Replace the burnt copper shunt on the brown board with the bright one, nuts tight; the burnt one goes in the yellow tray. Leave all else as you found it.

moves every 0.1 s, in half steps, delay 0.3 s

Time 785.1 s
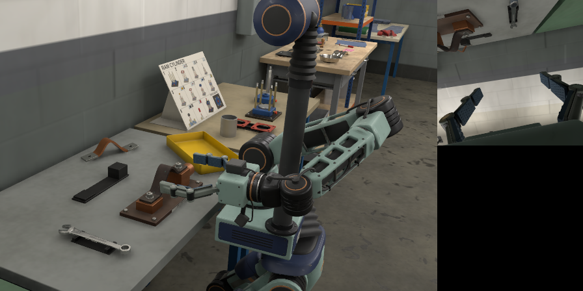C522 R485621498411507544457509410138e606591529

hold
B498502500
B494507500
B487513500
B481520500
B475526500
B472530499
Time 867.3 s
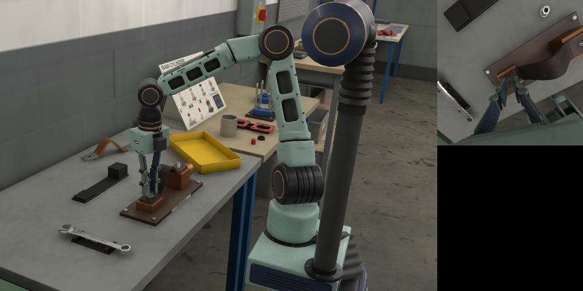C522 R462662556500600501557499582016e542557563

R500500500498390501500
R500500500498390501500e498546559
R501500502500388500500
R501500502500388500500e492552555
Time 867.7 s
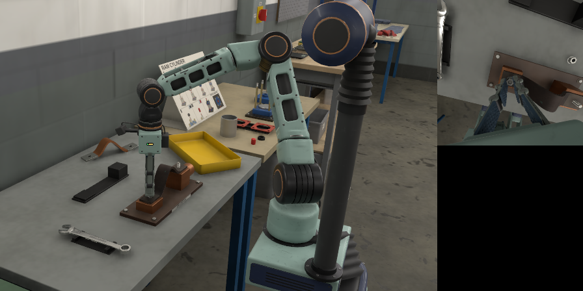C522 R462662556500600501478500598016e542564575

R501500502500390500500
R501500502497390499500
R501500502499390498500e487556544
R501500502500388500500
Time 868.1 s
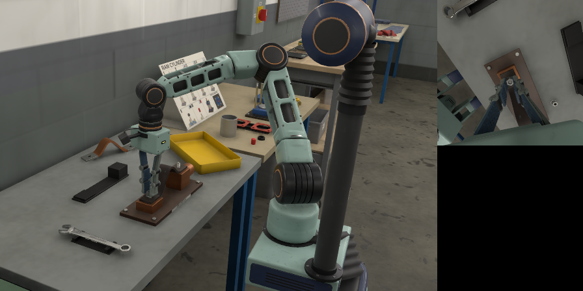C522 R462662556500600501408500539016e541576590

R501500502498388501500
R501500502498388501500e487552531
R501500502500388500500
R499500503500388500500e482552524
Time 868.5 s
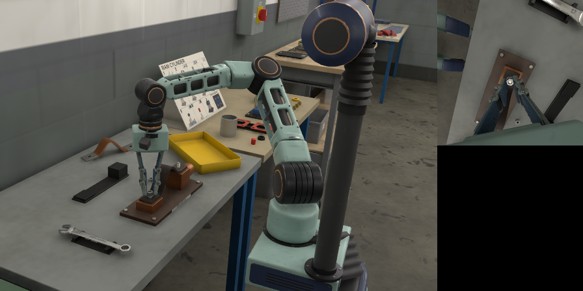C522 R462662556500600500409500459016e538588598

R499500503500390500500
R499498503500396500500e485546517
R500492500500436500500
R500484500500476500500
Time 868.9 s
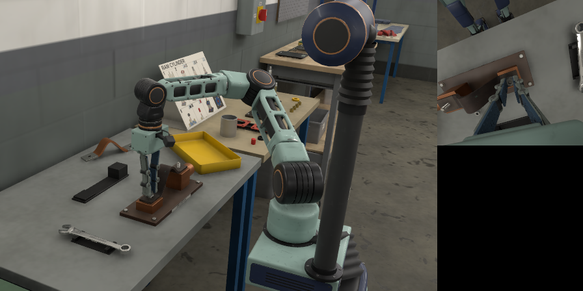C522 R462662556500600500460500408016e536596602

R500480500
R500480500
hold
hold
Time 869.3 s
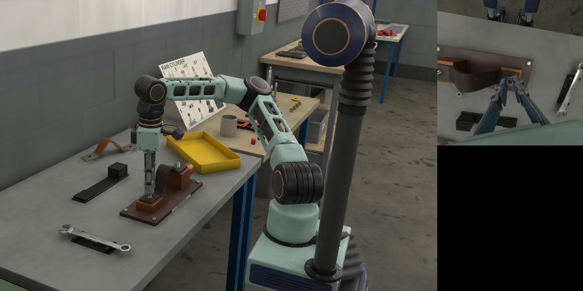C522 R462659556500600500499500400016e534602604

R500500500
hold
R498500501500502500500
R483502507500508500500
R464504517500516500500
R442512527500526500500
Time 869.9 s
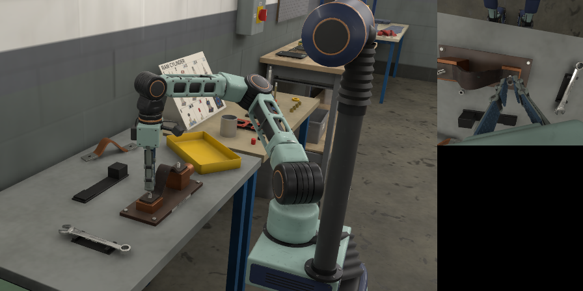C522 R462657556500600500499500400016e534600604

R427524533500534500500e457512489
R423540535501538502500e452520489
R433554531501536502500e460524492
R454554520503530503500e473522496
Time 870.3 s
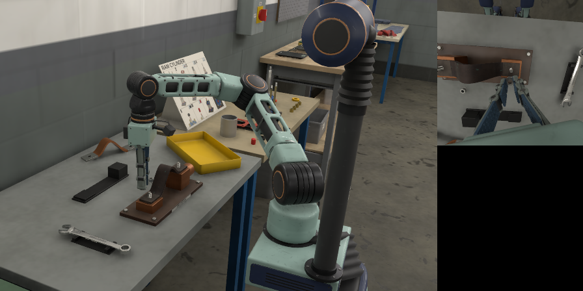C522 R455658560501600500487500401016e530600602

R472552511501524504500
R489542504501514502500
R497530503
R500514500
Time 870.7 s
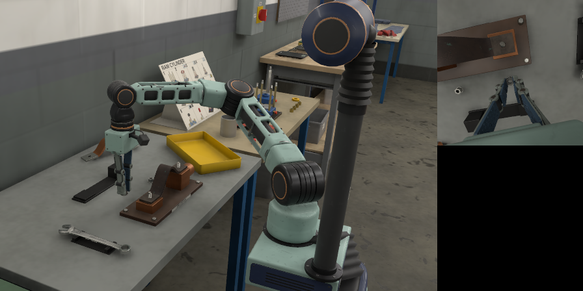C522 R440670566501600500460501408016e520606600

R502504499500500500515
R502502499500500500513
hold
hold
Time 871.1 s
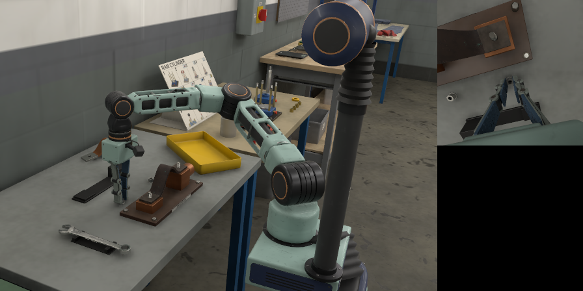C522 R439675567500600500457500410016e520607601

hold
hold
R501482502500502500532
R503462501504504499500
R509436501509512496500e496460480
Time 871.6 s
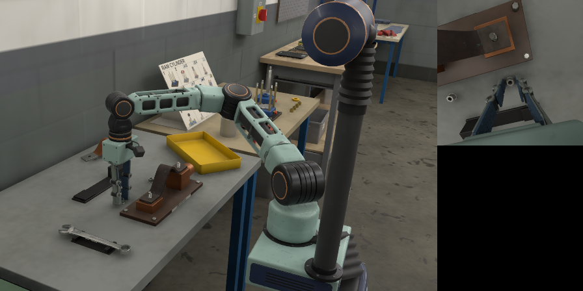C522 R439675567500600500457500410029e520607601

R515418500517520493500e494446470
R531410503521526494500e505428464
R549414504523528493500e525406454
R565422506523528493500e541402451
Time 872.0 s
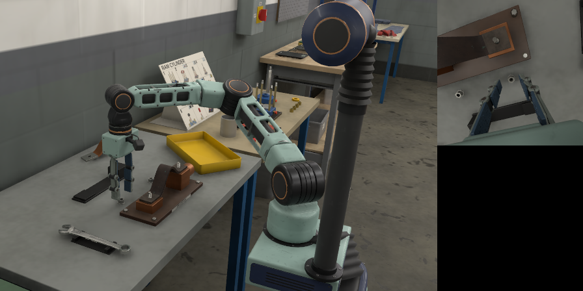C522 R440667567502600503453504412055e520603599

R574430507524528495500e553402444
R580448511525526497500e562416451
R581468513523524497500
R564492515518520497500
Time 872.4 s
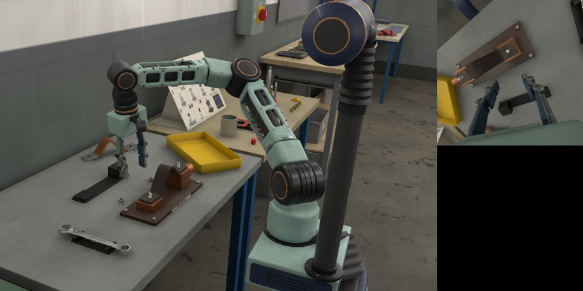C522 R452647568509597520435521427061e528579586

R543510515513520499500
R516512509510540509500
R505506502513566521500
R499500498514580529500e506474465
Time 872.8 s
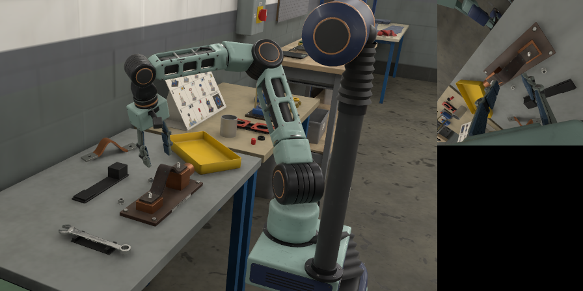C522 R467642571514593533424532443061e538569581

R500500500514584531500
R501500502513584532500
R500500500512576530500
R500502500507552519500
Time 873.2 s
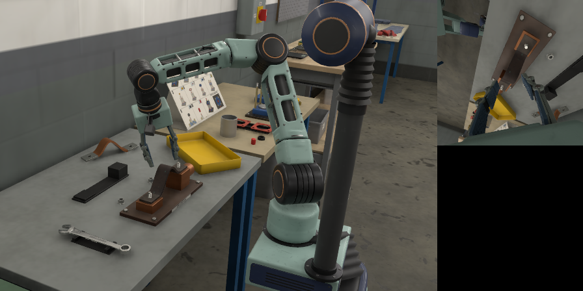C522 R469643571516592535404523482061e539565576

R498504501504526509500
R499504503501512504500e498500501
R503502501501508504500
hold
